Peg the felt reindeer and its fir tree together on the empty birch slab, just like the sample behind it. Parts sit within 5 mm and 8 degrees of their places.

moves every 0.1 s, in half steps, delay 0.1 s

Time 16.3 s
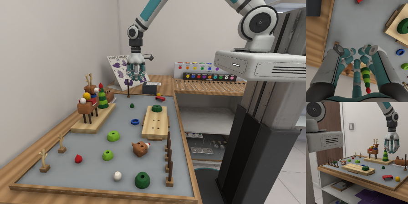C523 R470553466500600500448500415020t500482646i518494646m510514646r490514646l483494646e541423437

R443484575
R449496570
R463512551
R481528526
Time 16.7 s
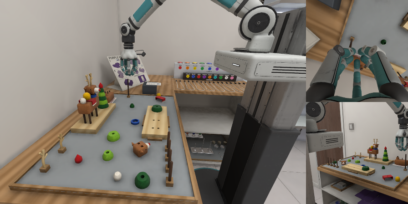C523 R457550482500600500448500415021t500481647i517494646m510514646r489515646l483494647e535433444

R493528507
R500514500
hold
hold
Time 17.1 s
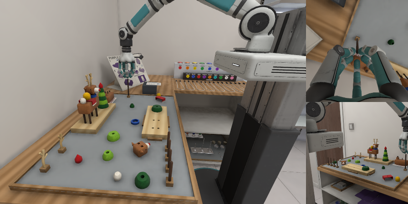C523 R455555485500600500448500415022t500481647i517494647m511515647r489515646l482494647e533439447

hold
R502506498
R502516496
R502528496
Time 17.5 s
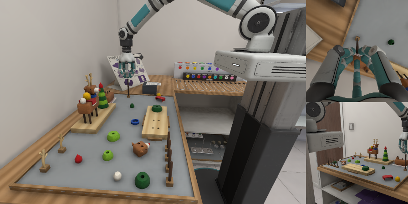C523 R455555485500600500448500415022t500481647i517494647m511515647r489515646l482494647e532439447

R502536498t500502500i498501500m499499500r501499500l502501500
R502540500t500502499i498501499m498498499r501498499l503501499
R500536500t500506497i493502496m495494496r504494496l508502496
R502522500t500503500i498501500m498498500r502498500l503501500
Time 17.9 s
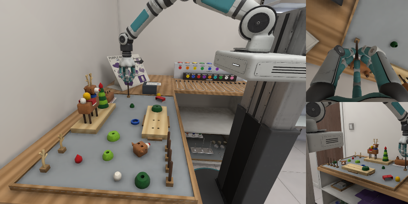C523 R454563485500600500448500415020t500482647i516495647m510514647r489514646l483495647e530443447

R502508500t500503501i498501501m499498501r502498501l503501501
Rt500502501i499500502m500499502
Rt500504501i497501501m498497501r502497501l504501501
R502498498t500505500i495501500m497496500r503496500l505502500
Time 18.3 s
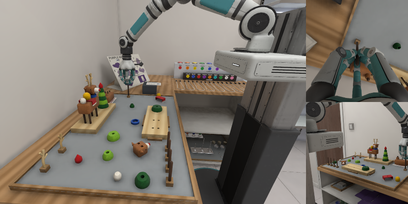C523 R454566485500600500448500415011t500487647i513496647m508511647r492511646l488496647e529445448

Rt500505500i495502500m497495500r503496500l506502500
Rt500507499i494502499m497496500r504495499l508503501
R502496500t500502499i497501499m498497498r502497499l504501498
R504478498t500505496i493502495m495493494r504494495l509503493
